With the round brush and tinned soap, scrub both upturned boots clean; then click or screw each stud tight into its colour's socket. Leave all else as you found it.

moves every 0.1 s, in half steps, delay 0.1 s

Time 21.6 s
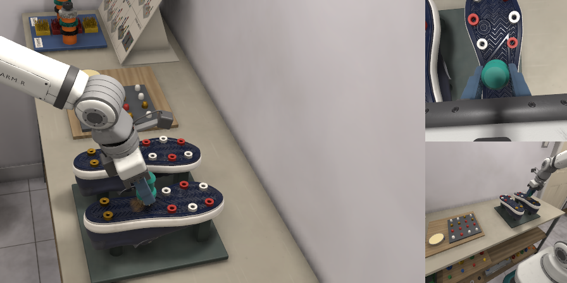C537 R489680447533593513534500406036e381598439

hold
hold
R495500506
R486502515
R475502510
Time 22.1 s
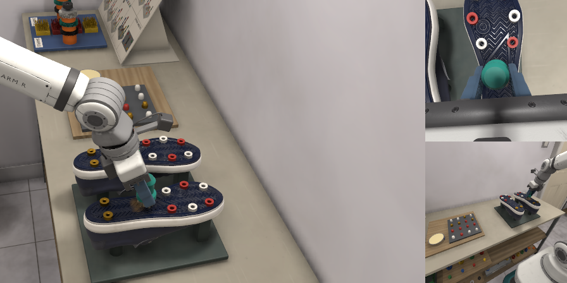C537 R489681447533594512534500406036e381598439

R471504490
R480502472
R502502468
R524504478
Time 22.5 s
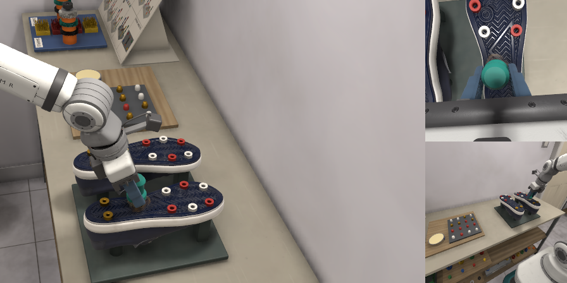C537 R484682446534593513534500406036e377598439

R538506501
R531508519
R513506533
R488506530
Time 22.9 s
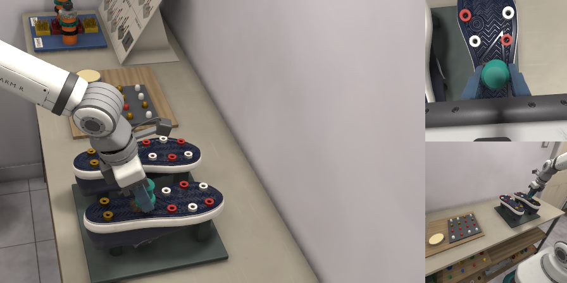C537 R490682445534593512534500406036e382598439

R468506515
R463504493
R475506474
R502506470
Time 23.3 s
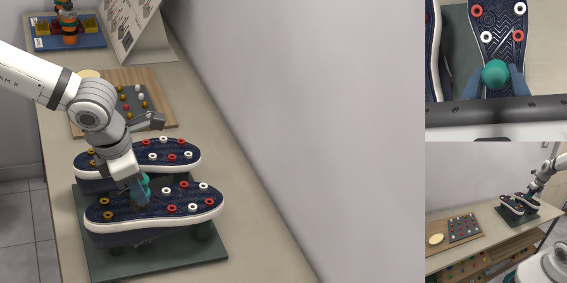C537 R485682448534593512534500406036e377598439

R524506478
R535506497
R532506520
R511504532
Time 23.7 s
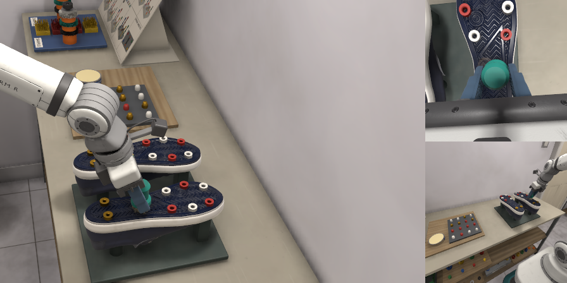C537 R488682444533593512534500406036e381598439

R487504531
R469504514
R464504491
R477506475
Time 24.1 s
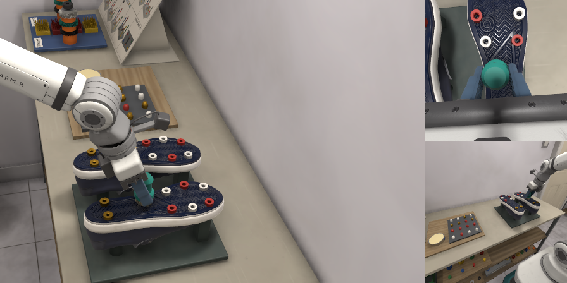C537 R487682448534593512534500406036e379598439

R502506470
R524506478
R537506498
R531506519
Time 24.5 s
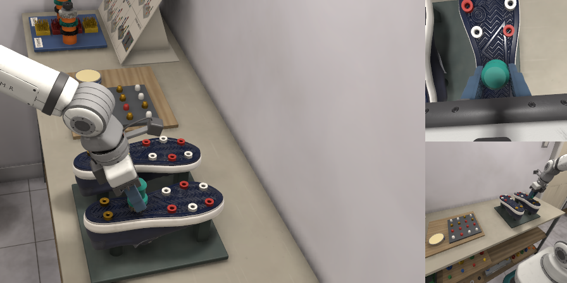C537 R486682444533593513534501406036e379598439

R511504532
R488504530
R468504515
R466504492
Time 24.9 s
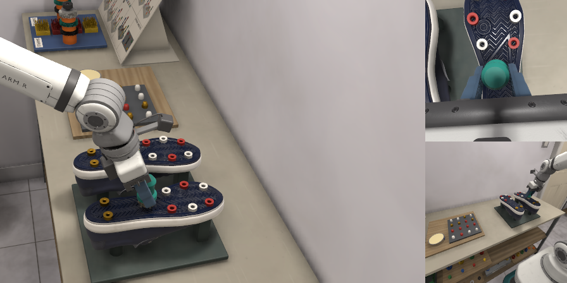C537 R489682448534593512534500406036e381598439

R477504473
R502506470
R524506478
R534506499
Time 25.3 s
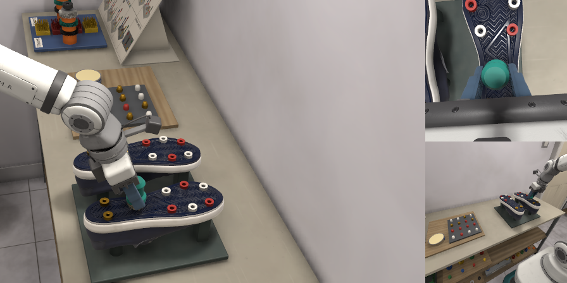C537 R485682445534593513534501406036e377598439

R531506519
R511506532
R487504531
R471504514
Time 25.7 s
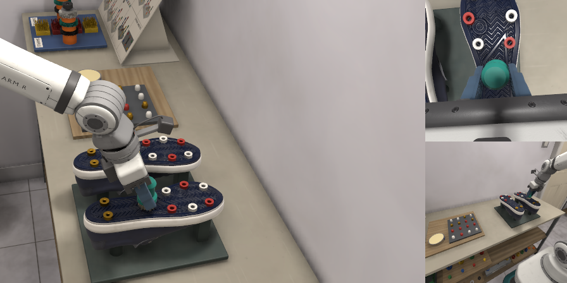C537 R490682446534593512534500406036e382598439

R464504491
R472506480
R485506486
hold
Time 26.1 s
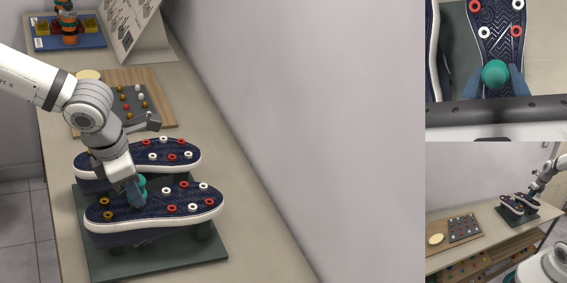C537 R484682446534593513534500406036e376598439

hold
R496490500
R494474504
R482456522
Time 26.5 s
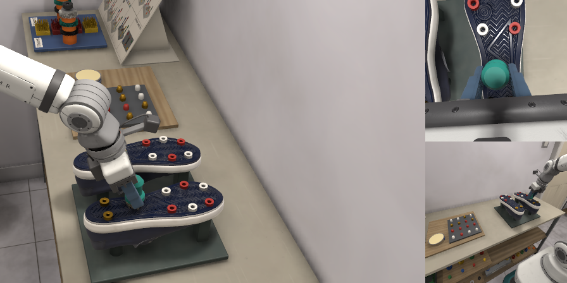C537 R484681446533593512534500406036e376598439

R470452543
R458454557
R457460561
R461470552
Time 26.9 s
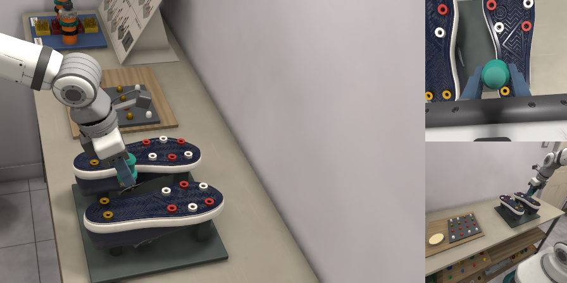C537 R478672453534593512534500406036e368599438

R472478540
R486490520
hold
R500500500
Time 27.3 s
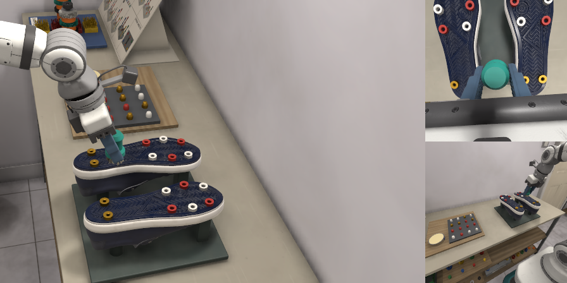C537 R472668461533593512534500406036e363600435

hold
hold
R499504529
R499510560
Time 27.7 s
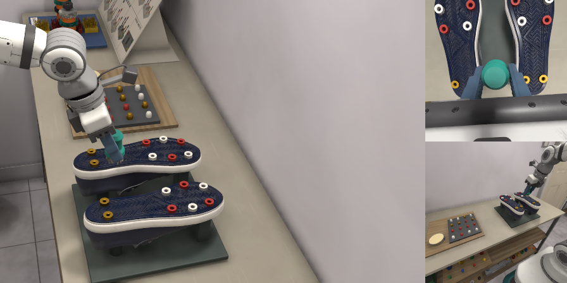C537 R472668461533594512534500406036e363600435

R501516592500498500500
R502518610
R499520620
R499520620502498501500
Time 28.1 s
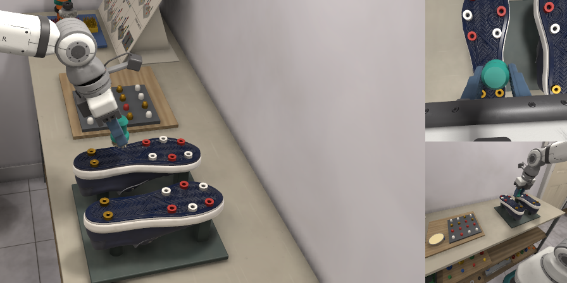C537 R472671480533594512534500406036e370599433

R499520620
R501522621503496499500
R501526621
R500528618
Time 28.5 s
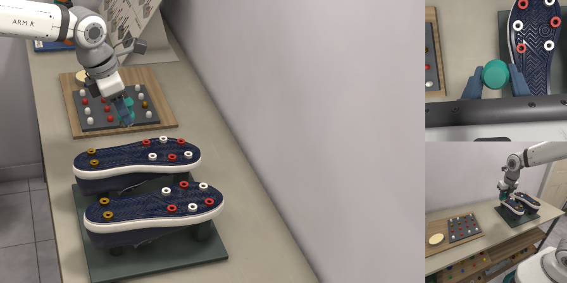C537 R472675504533594512536500407036e382598438

R500530618
R501530616500498500500
R501530616
R501530616502498501500
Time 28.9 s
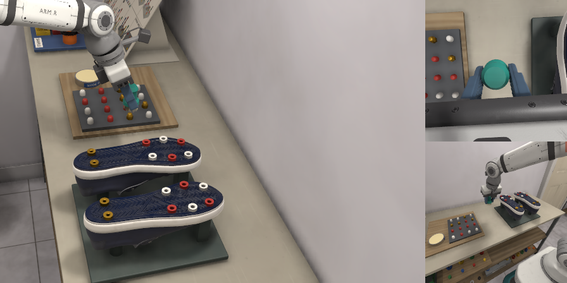C537 R472681528533594512537499407036e394599451

R501530616
R501530616502498501500
R500532618
R501530616501498498500
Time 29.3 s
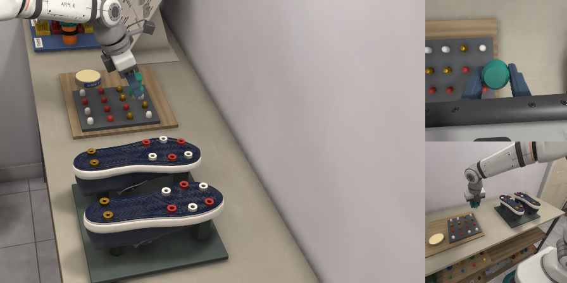C537 R472688551532594513537500407036e403604468

R501530616
R501530616503496499500
R501532616
R501530616
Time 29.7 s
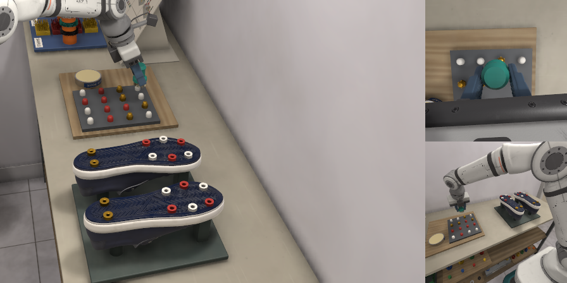C537 R472694575532594514539500408036e410614486

R499530615500498500500
R500534614
R501540607
R501546598
